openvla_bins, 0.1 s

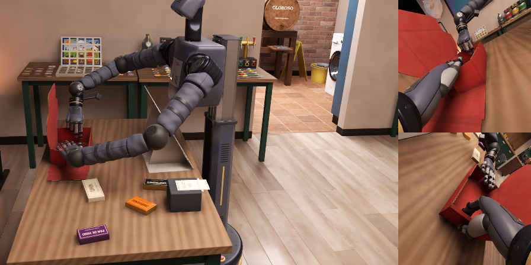R -568 14 2037, -11 92 38, 21 39 -90, 15, tips 15 31 125, 24 61 125, 6 61 126, -10 40 55, -22 39 60. L -518 129 1826, -17 60 78, 43 76 -49, 27, tips 49 -105 74, 26 -141 101, 5 -154 102, -17 -145 98, -40 -124 84. Base. Camera 790, 5 -94 -35

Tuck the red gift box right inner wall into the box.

129 129 128 125 128 128 90 129 126 128 128 128 128 128 128 128 128 129 130 128 128 128 128 128 128 128 128 128 74 128 128 128 128 128 128 128 128 128 128 128 128 128 128 128 128 128 128
